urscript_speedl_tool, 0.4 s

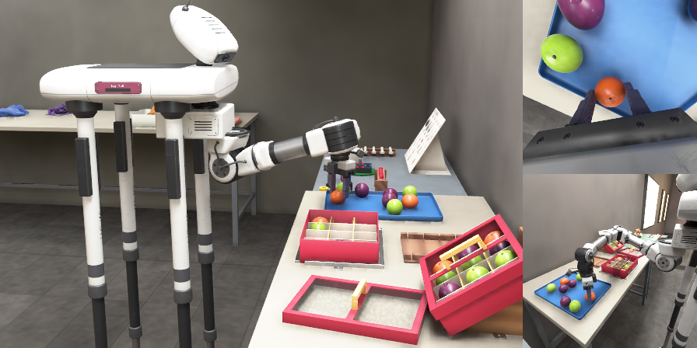R 265 587 2118, 0 100 0, 62 0 -79, 52. Base. Camera 1481, 0 24 97, 100 1 0

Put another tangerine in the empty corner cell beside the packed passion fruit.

speedl(in_tool([0.000, 0.000, -0.066, 0.00, 0.00, 0.00]), a=5)
rq_move(142)
set_base([0.000, 0.000, 0.000])
